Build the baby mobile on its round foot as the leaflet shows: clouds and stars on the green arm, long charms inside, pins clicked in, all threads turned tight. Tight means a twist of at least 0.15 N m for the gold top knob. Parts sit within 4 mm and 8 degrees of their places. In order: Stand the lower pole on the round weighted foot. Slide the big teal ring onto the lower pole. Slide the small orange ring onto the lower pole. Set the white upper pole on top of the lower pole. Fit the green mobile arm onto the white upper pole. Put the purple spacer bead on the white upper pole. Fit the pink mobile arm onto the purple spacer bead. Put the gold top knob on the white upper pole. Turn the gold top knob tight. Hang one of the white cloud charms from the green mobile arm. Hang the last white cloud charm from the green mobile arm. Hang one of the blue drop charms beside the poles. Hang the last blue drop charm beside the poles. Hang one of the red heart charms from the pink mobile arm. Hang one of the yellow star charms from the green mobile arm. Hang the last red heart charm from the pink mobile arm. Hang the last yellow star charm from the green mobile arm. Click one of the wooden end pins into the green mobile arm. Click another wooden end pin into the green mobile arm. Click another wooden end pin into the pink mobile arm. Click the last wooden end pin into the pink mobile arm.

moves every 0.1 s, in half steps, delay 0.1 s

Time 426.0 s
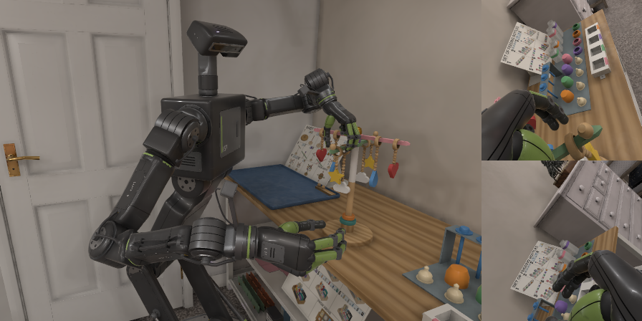C515 R541568384584500554554508416030t515524625i524569626m506569625r490540566l478539559e426594417 L577554498500600500429500571054t515488624i524419625m506418625r490460566l479461560e573527588

L496514501
hold
L499498503
hold
Lt500489500i500511500m500511500
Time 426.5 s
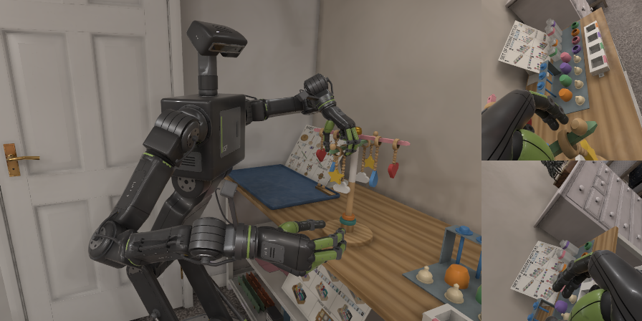C515 R541568384584500554554508416030t515524625i524569626m506569625r490540566l478539559e426594417 L577557498500600500429500571054t515488624i524419625m506418625r490460566l479461560e573528589

L494498502t500488500i500512500m500512500
L494498500t500488500i500513500m500512500
Lt500495500i500506500m500505500
L496498501t500501500i499502500m501500500
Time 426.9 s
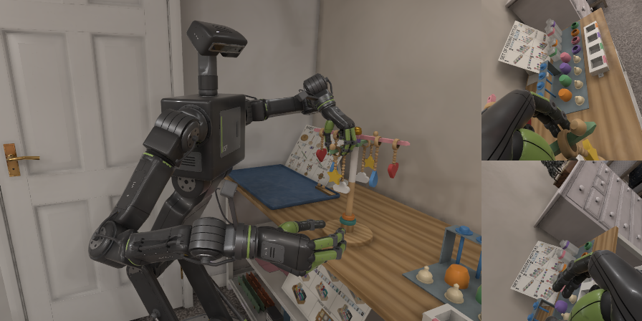C515 R541568384584500554554508416030t515524625i524569626m506569625r490540566l478539559e426594417 L577557498500600500429500571032t515478625i525430626m506431625r490460566l479461560e573528589

Lt501496499i499503499m500501499r500500499l500500499
Lt501491498i499505499m500503499r500500497l500500498
Lt501488497i499506498m500504498l501500497
Lt501490498i499507498m500503499r500500497
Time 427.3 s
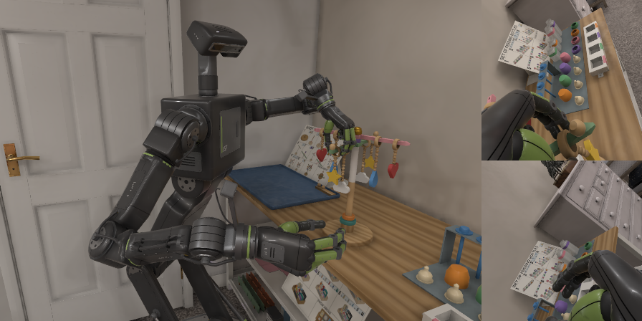C515 R541568384584500554554508416030t515524625i524569626m506569625r490540566l478539559e426594417 L576557498500600500429500571030t515477624i524430626m506434625r490460564l479461558e573528589

Lt502490498i499510498m500504499r500500497l501500497
Lr500500497
Lr500500497l500500498
Lr500500497l500500498
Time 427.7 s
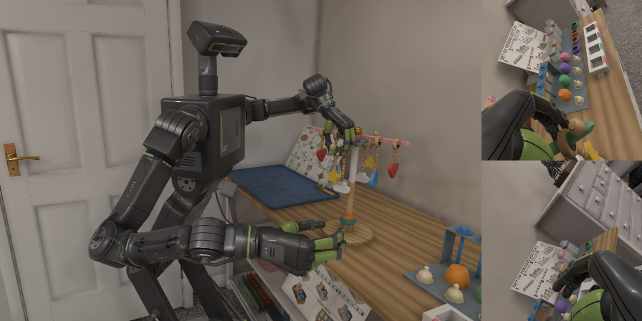C515 R541568384584500554554508416030t515524625i524569626m506569625r490540566l478539559e426594417 L576557498500600500429500571026t514475624i524430626m506438623r490460561l480461555e573528589

hold
Lr500499498l500499498
L499498503497496499500
L496496501490486497500
L494498502486480497500r499499499l500499499
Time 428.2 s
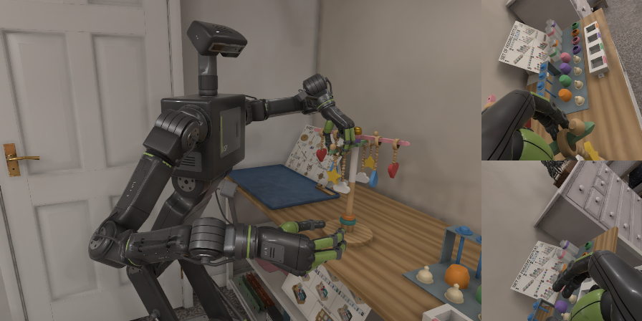C515 R541568384584500554554508416030t515524625i524569626m506569625r490540566l478539559e426594417 L576557498500600500429501570026t514475624i525430626m506438623r491459558l479460552e573528589

L494500502486482497500
L494502502490486497500
Lt503490498r500499499l500499499
L499498503498498501500
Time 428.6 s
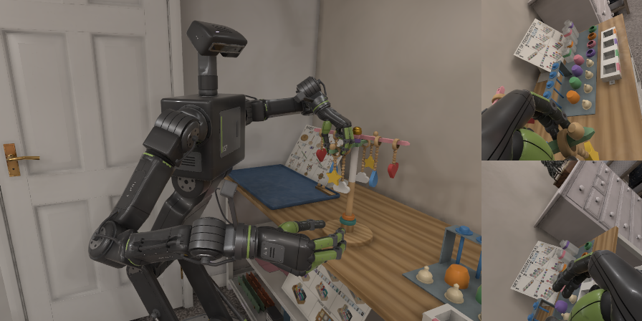C515 R541568384584500554554508416030t515524625i524569626m506569625r490540566l478539559e426594417 L576557497503599490420508560026t514475624i525430626m506438623r490458557l479459551e573529589

L499498503
hold
Lt503491498r500499500
Lt501496499i499505499
